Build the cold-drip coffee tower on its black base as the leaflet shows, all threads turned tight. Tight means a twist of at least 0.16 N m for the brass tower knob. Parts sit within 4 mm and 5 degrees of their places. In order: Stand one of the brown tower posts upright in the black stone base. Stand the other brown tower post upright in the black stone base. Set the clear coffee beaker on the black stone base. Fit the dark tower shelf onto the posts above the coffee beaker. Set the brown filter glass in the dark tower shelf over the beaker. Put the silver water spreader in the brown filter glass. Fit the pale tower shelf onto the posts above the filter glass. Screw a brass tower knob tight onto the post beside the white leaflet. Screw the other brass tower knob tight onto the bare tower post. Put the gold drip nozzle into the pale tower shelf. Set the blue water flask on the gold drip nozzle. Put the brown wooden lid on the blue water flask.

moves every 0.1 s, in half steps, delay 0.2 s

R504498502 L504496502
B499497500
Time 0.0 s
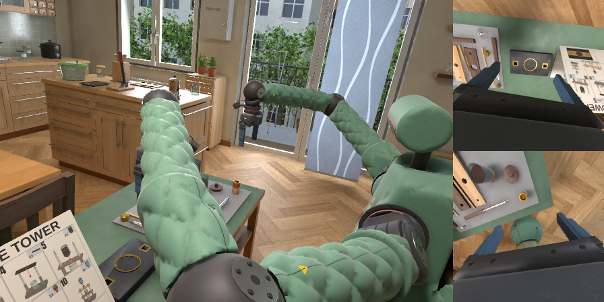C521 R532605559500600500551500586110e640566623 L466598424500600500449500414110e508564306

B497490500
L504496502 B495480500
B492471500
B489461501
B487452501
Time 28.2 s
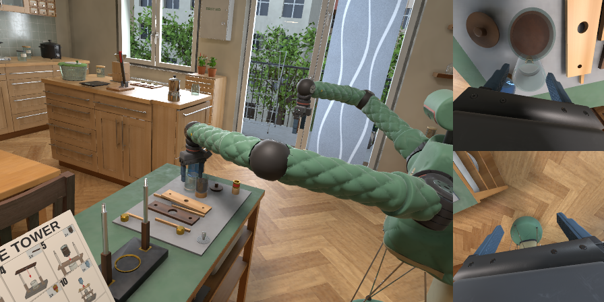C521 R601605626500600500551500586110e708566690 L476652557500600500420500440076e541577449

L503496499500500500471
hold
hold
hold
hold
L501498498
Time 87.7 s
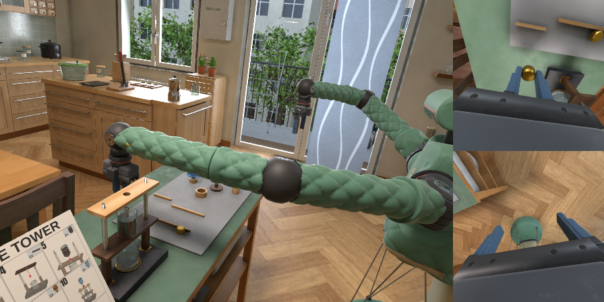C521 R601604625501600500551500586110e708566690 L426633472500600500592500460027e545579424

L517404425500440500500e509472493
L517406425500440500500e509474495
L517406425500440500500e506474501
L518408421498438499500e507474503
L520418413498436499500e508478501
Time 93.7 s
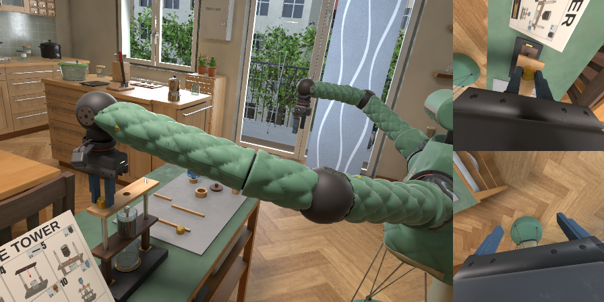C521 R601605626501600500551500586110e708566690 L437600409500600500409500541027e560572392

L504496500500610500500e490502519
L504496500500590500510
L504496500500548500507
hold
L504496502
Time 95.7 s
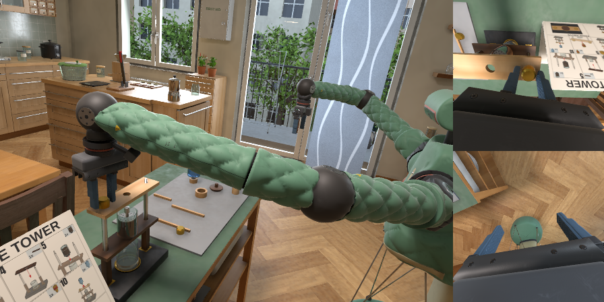C521 R601605626501600500551500586110e708566690 L437600409500600499453500412034e560571392

L504496502499384502500
L504494502499382502500
L504496500502386501500e490500519
L504496500502386501500
L504494500500384500500
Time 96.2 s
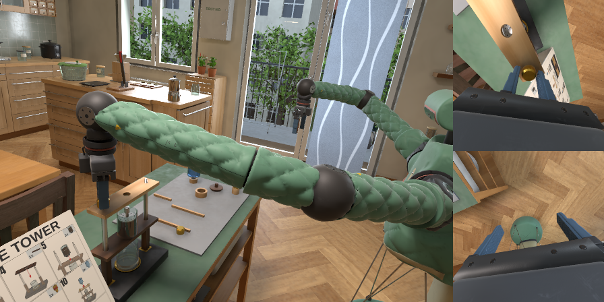C521 R601604626500600500551500586110e708566690 L437600409500600499553500416034e560570393

L504496502500384500500e491498522
L504496502500384500500
L504494500499384502500
L504496500499384502500e488500519
L504496500500384500500
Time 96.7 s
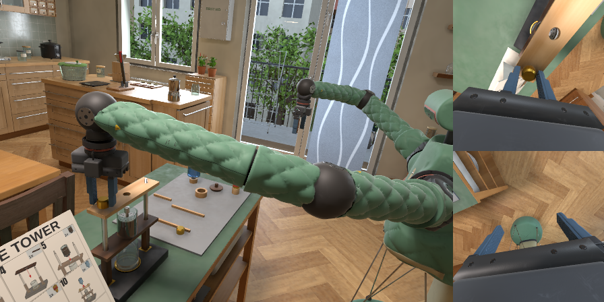C521 R601605626501600500551500586110e708566690 L437600409500600500600500503034e560569393

L504494502500382500500
L504496502500410500500e488498523
L504496502499452502500
hold
L506496501500498500500
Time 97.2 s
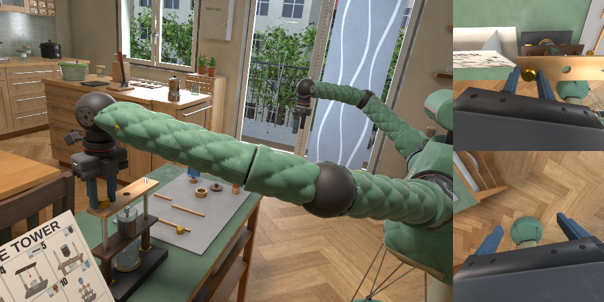C521 R601605626501600500551500586110e708566690 L436600409500600500558500582034e560569393

L504496500500500500483
hold
hold
hold
hold
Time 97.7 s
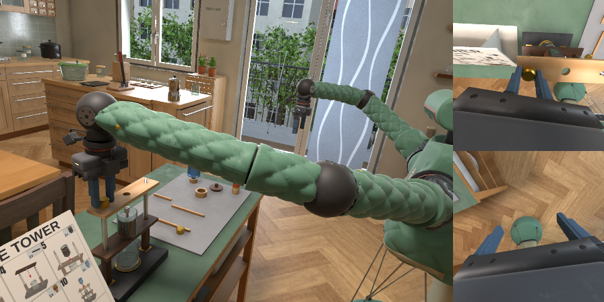C521 R601605626501600500551500586110e708566690 L437600409500600500556500583028e561568393

hold
L504496500500546500500
L504496500500594500500
L504496502500614500500e484506522
L504496502500614500500
L504496502500618500500
L504496500500616500500e484502522
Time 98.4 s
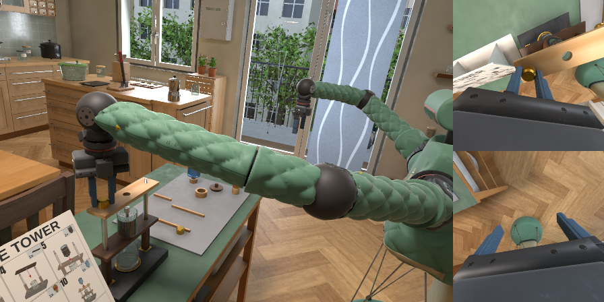C521 R601604626501600500551500586110e708566690 L437600409500600500590500544027e561569392

L504496502498616499500
L506496502498614499500
L504496502500616500500e484506522
L504496500501616498500
L504496500498614499500
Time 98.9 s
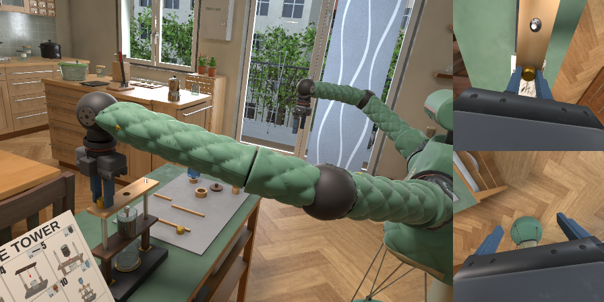C521 R601605626500600500551500586110e708566690 L437600410500600500583500444027e560570392

L504496500498614499500e486504522
L504496500500618500500
L504496502500616500500
L504496502500616500500e486502522
L504496502498614499500
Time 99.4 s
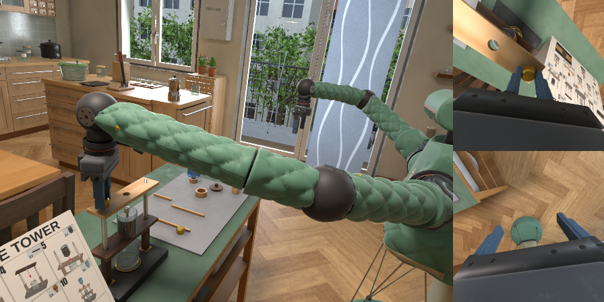C521 R601605626500600500551500586110e708566690 L437600409500600500492500400027e560571392

L504496502500616500500
L504496502500618500500e489506521
L504496500500616500500
L504496500500616500500
L504496500500614500500e490500519
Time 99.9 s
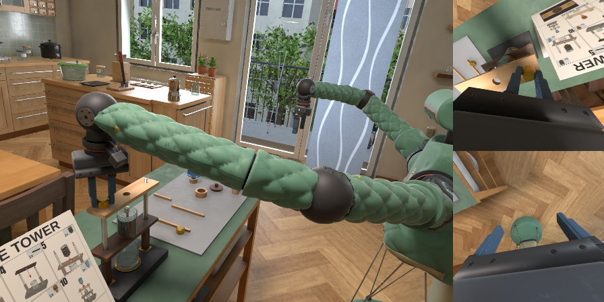C521 R601605626501600500551500586110e708566690 L437600409500600500410500457027e560572392

L506496502500614500500
L506496502500614500500
L504496502500616500500
L504496502500618500500e486502522
L504496500500606500510
